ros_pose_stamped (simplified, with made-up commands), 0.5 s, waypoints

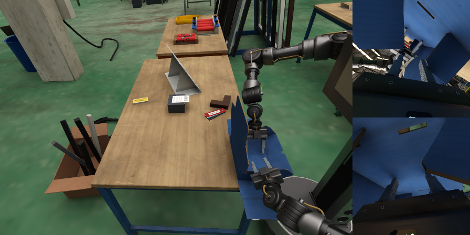R 427 -31 801, -1 52 -86, -100 -1 0, 71. L 443 95 871, 2 -97 -24, 92 11 -38, 44. Base. Camera 714 655 1633, 11 -75 -65, -99 -7 -9
right_pose: {position: {x: 0.4267, y: -0.0307, z: 0.8010}, orientation: {x: -0.685, y: 0.678, z: 0.191, w: 0.188}}
right_gripper: {position: 0.0711}
left_pose: {position: {x: 0.4428, y: 0.0949, z: 0.8709}, orientation: {x: 0.430, y: 0.660, z: -0.511, w: 0.345}}
left_gripper: {position: 0.0438}
base: {forward: 0.0000, left: 0.0000, turn_left: 0.000}

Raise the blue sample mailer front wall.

right_pose: {position: {x: 0.3994, y: -0.0726, z: 0.9010}, orientation: {x: -0.652, y: 0.642, z: 0.290, w: 0.282}}
right_gripper: {position: 0.0000}
left_pose: {position: {x: 0.4444, y: 0.0940, z: 0.8676}, orientation: {x: 0.427, y: 0.662, z: -0.515, w: 0.339}}
left_gripper: {position: 0.0444}
base: {forward: 0.0001, left: 0.0000, turn_left: -0.001}
